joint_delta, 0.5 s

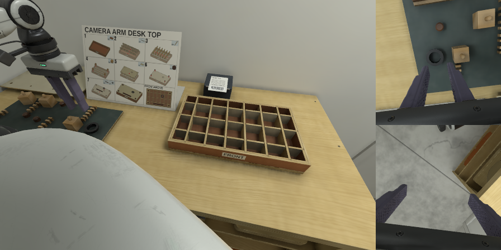R joints 124 82 -106 123 -76 103 -106, 335 -368 161, 0 0 -100, 53 85 0, 128. L joints 78 119 -73 105 98 -95 17, 208 605 117, -1 -1 -100, -50 87 -1, 38. Torso joints 354. Base. Head 41 46. Camera 130 53 464, 52 46 -72, 66 -75 0

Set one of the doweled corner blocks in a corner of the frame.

R500500500501499500500500 L508524445415482534385500 B500500500
